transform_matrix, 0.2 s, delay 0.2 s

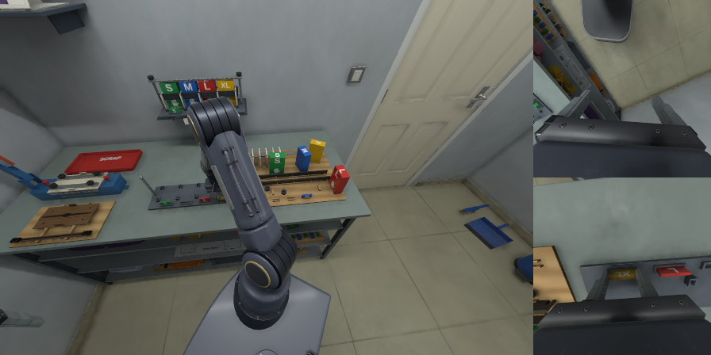R 407 -413 41, 2 -3 -100, 84 55 0, 50. L 409 175 302, 0 0 -100, 0 100 0, 110. Base. Head -63 49. Camera 7 -70 737, 29 -59 -75, -89 -45 0
right matrix: -0.550 0.835 0.022 0.407 0.834 0.550 -0.035 -0.413 -0.041 -0.001 -0.999 0.041; gripper: 0.050
left matrix: -1.000 0.000 -0.002 0.409 0.000 1.000 0.000 0.175 0.002 0.000 -1.000 0.302; gripper: 0.110
base: 0.000 0.000 0.000
head: -1.106 0.854

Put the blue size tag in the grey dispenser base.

right matrix: -0.550 0.835 0.026 0.407 0.834 0.550 -0.032 -0.412 -0.041 0.004 -0.999 0.043; gripper: 0.059
left matrix: -1.000 0.000 -0.001 0.409 0.000 1.000 0.000 0.175 0.001 0.000 -1.000 0.302
head: -1.104 0.854
